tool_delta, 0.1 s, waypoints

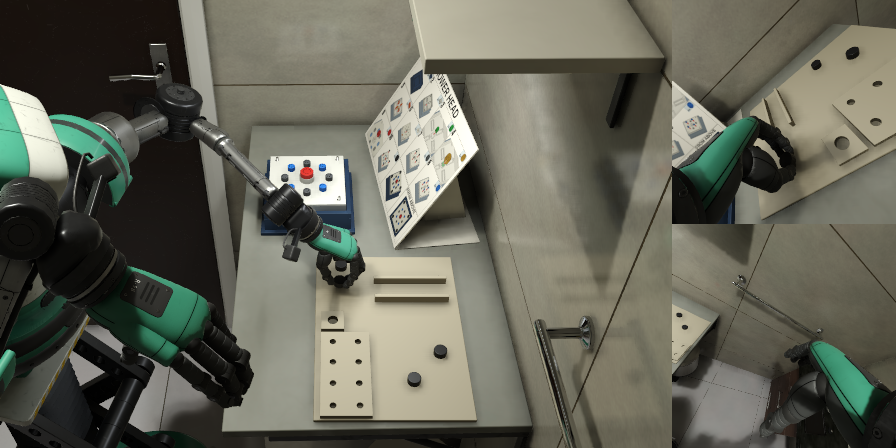R -145 607 435, 0 100 0, 98 0 -19, 96, tips 15 -12 123, 21 106 124, 4 106 125, -13 107 122, -28 104 102. L 16 1111 1005, 2 100 1, -100 2 -1, 16, tips 15 -31 124, 24 -60 126, 7 -63 125, -10 -40 60, -21 -39 54. Base. Camera 1154, 1 69 72, 100 -1 0

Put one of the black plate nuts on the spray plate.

R500499500500500500500t500500500 L453518471500501501485t501486495i499507497m500506498r500499497l500499498 B500500500
